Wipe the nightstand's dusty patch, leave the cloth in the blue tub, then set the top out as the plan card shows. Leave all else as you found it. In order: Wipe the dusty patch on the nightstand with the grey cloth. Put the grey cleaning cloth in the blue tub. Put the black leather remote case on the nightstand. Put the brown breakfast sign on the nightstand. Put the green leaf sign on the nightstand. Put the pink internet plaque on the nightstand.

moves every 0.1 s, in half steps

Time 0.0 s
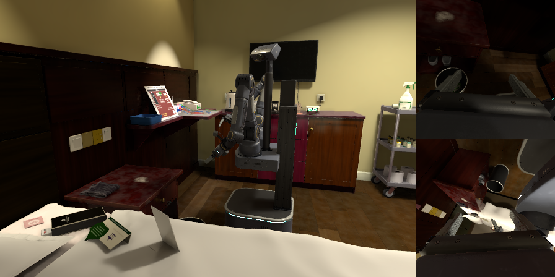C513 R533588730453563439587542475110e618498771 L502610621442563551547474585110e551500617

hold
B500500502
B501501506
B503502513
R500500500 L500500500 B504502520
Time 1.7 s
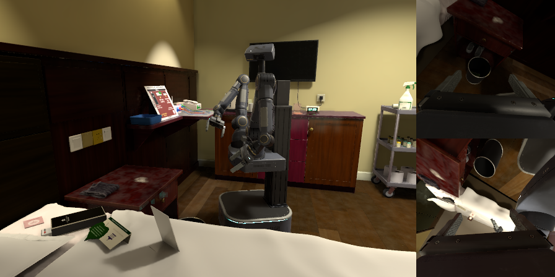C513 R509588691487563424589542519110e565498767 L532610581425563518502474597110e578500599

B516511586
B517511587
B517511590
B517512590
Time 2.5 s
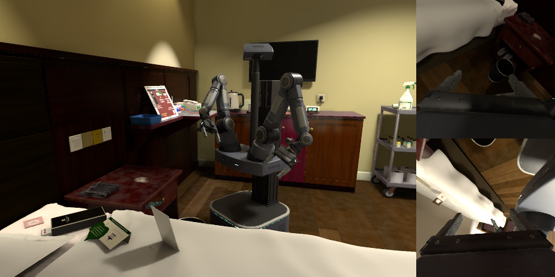C513 R507588643525563427569542560110e519498736 L581610557425563480455474585110e611500595

B516511586
B516510584
B516510583
B515510581
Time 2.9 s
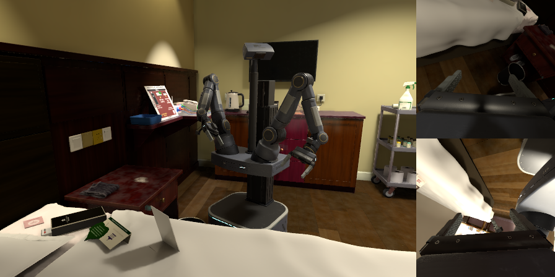C513 R514588621542563435553542574110e503498715 L606610556432563462436474572110e627500600

B514510577
B514509571
B513508567
B512507562
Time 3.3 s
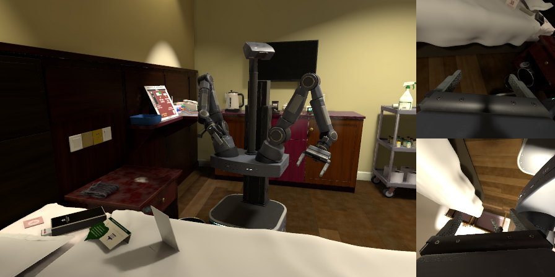C513 R525588604555563445536541584110e495498693 L628610559442563449422474557110e639500607

B511507557
B510507552
B508506544
B507505540
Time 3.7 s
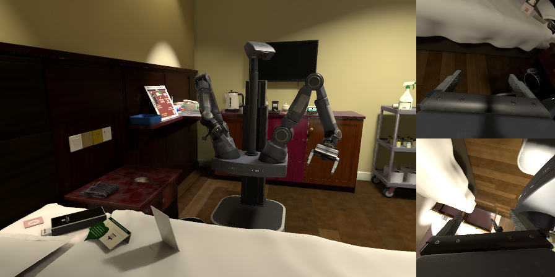C513 R534588593562563454523542588110e491498677 L644610564450563441414474545110e647500613

L499498502 B507503533
B505502526
B504502519
B502502513
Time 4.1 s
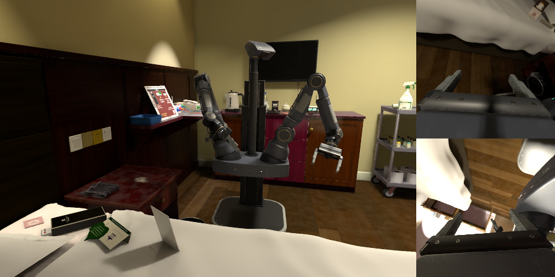C513 R540588588566563459516542590110e490498668 L651610568455563437411474538110e651500617

hold
hold
hold
hold
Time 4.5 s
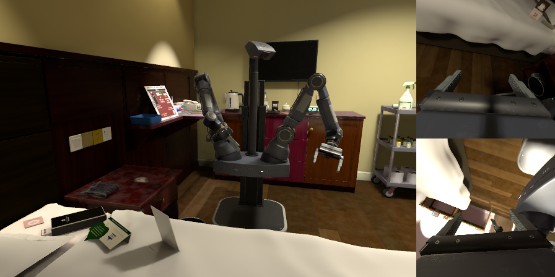C513 R541588588566563460515542590110e491498667 L652610569455563437411474537110e651500618

R478502500500500504500
R452506498502498510500
R419510497503496517500
R394514496504496522495
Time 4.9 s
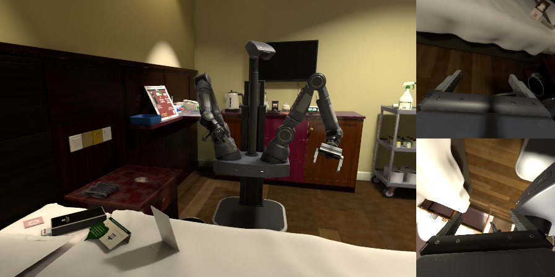C513 R532589587563567461511542590110e492497668 L652610569455563437411474537110e651500618

R381516496505496525500
R378516497505494525500
R378516497504494527500
R378514497504494527500
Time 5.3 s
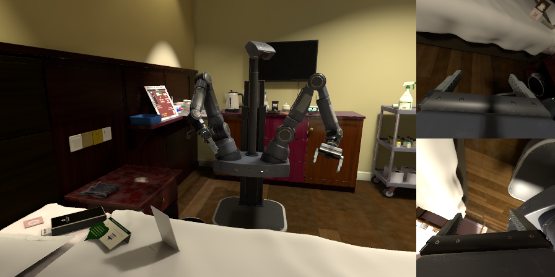C513 R508593587551578465501540592110e492497665 L652610569455563437411474537110e651500618

R378514497504496527500
R379514495504496527500
R377514494504494527500
R377514494504494527496
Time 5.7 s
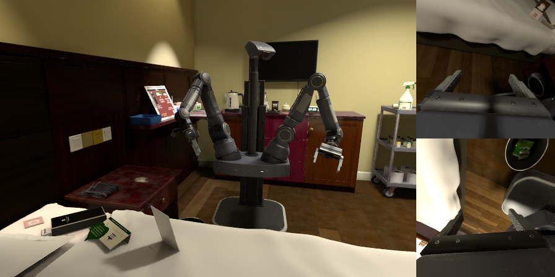C513 R483595586537588469491537593105e490496659 L652610569455563437411474537110e651500618

R377514496504494527500
R379514495504496527500
R377514496504496527500
R375512495504496527500
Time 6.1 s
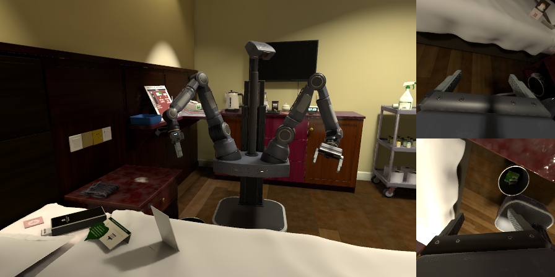C513 R458598585522594473481531593101e485497649 L652610569455563437411474537110e651500618

R377512496504496527500
R377512496504494527500
R381512496503494524500
R379510495503494526496
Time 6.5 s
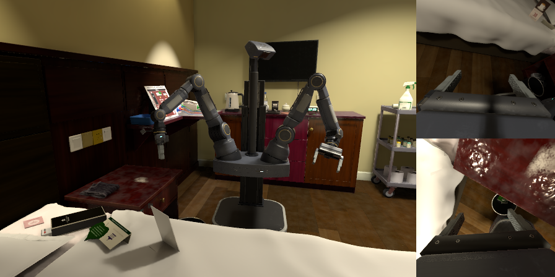C513 R433601584506597477472524593101e479501639 L652610569455563437411474537110e651500618

R377510494504496527500
R377510496504496527500
R378510497504496527500
R377510496504494527500
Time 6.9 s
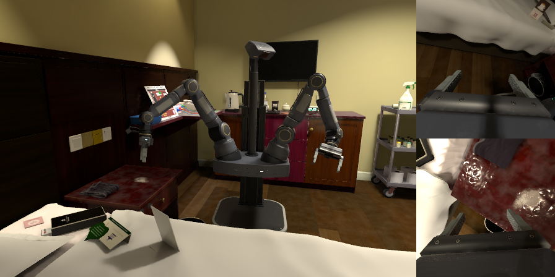C513 R408603583489597480466515593097e472507630 L652610569455563437411474537110e651500618

R380508493503494526500
R379508495503496526500
R379508495503496526500
R384508495503496526500
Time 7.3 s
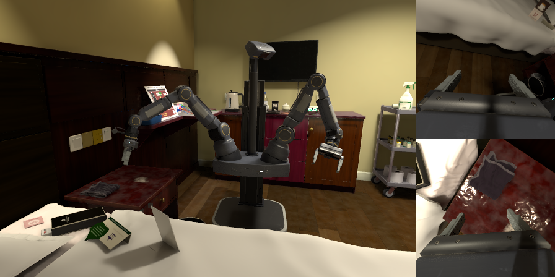C513 R383605581473595482460506592097e463517623 L652610569455563437411474537110e651500618

R411506495503496521500
R441500497502498514500
R467498499500498509500
R484498501
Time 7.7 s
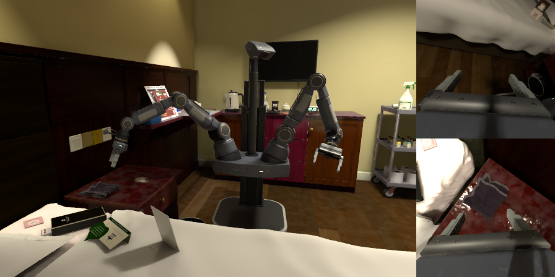C513 R369606581463591483458500591097e457524620 L652610569456563437411474537110e651500618

R494498499
hold
hold
hold
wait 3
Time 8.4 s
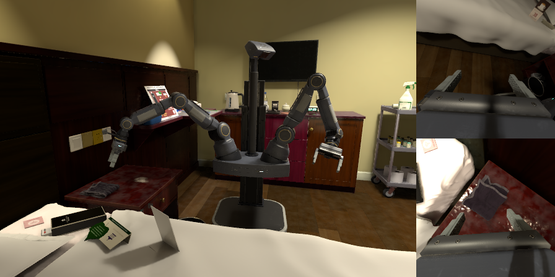C513 R368606580463591482458500591097e457525620 L652610569456563437411474537110e651500618

R504496502
hold
hold
hold
R493518496
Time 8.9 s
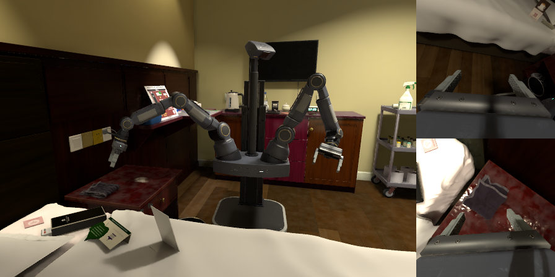C513 R368606580463591482458500591097e457524620 L652610569456563437411474537110e651500618

R484540492
R473572486
R463588484
R463594481
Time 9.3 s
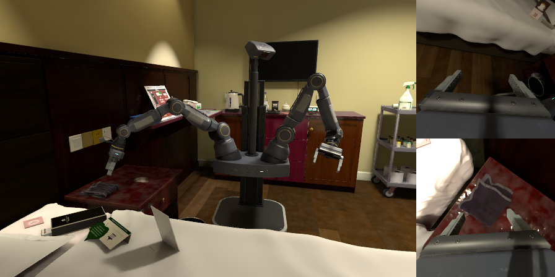C513 R363619578463591482458500591097e451535616 L652610569455563437411474537110e651500618

R463588484
R471572486
R477558488
R482544491
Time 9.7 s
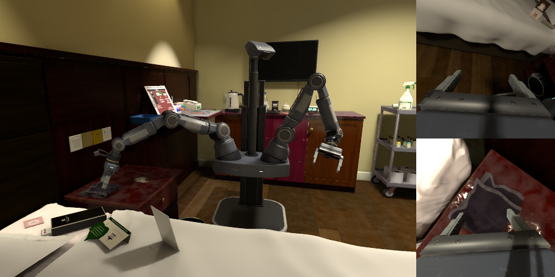C513 R357635574463591482458500591097e445551613 L652610569455563437411474537110e651500618

R485536495
R490520497
hold
hold
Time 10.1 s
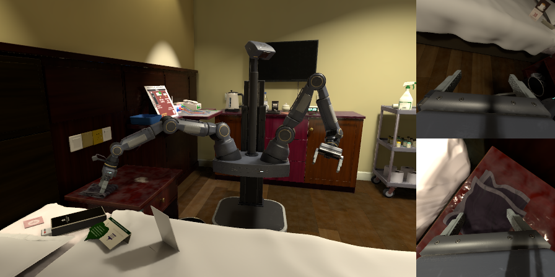C513 R354640574463591482458500591097e443558613 L652610569456563437411474537110e651500618

hold
R502504501500500500490
R504504502500500500490
R505504503500500500490
hold
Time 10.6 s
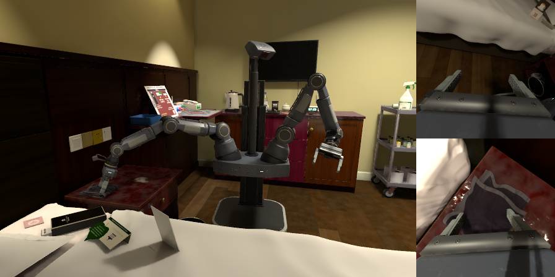C513 R355640574462591482458500591097e443558613 L652610569456563437411474537110e651500618

R505504503
R505504503500500500490
R507504504500500500490
R507504504501500498490
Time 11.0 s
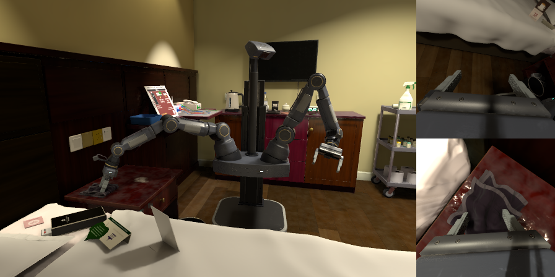C513 R355640574462591482458500591077e444556613 L652610569456563437411474537110e651500618

R505504503501500498490
R505504503501500498490
R505504503500500500490
R505504503500500500490
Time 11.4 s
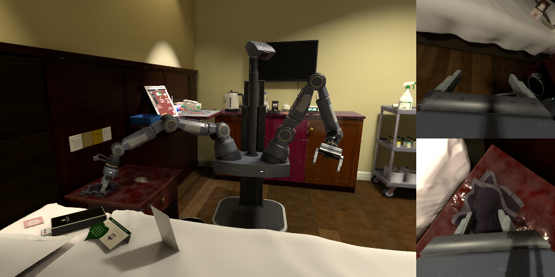C513 R356640574462591482458500591057e444556613 L652610569456563437411474537110e651500618

R505504503501500498490
R505504503501500498490
R503504504501500498490
R503504504500500500490
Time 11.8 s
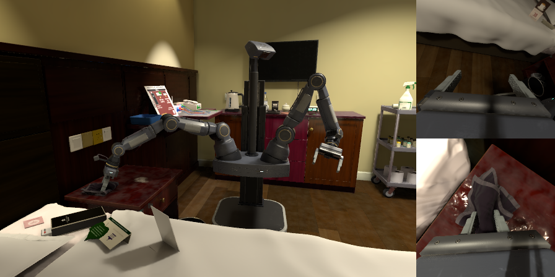C513 R356640574462591482458500591038e444555613 L652610569456563437411474537110e651500618

R503504504500500500490
R504504502501500498490
R504504502501500498490
R504504502501500498490
